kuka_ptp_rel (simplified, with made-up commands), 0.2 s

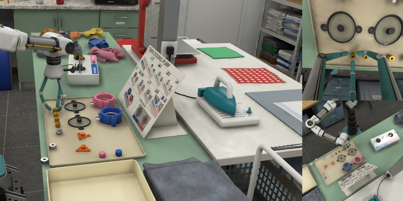R joints 67 87 -84 114 -99 74 -27, 358 -399 29, 0 0 -100, -57 -82 0, 32, tips 0 -22 199, 19 11 200, -19 12 200. Torso joints 414. Base. Camera 61 -1924 752, 41 82 -40, 91 -42 7

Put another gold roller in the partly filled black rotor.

PTP_REL {A1 -0.35, A2 -0.17, A3 -0.12, A4 -0.21, A5 -0.23, A6 -0.42, A7 0.02}
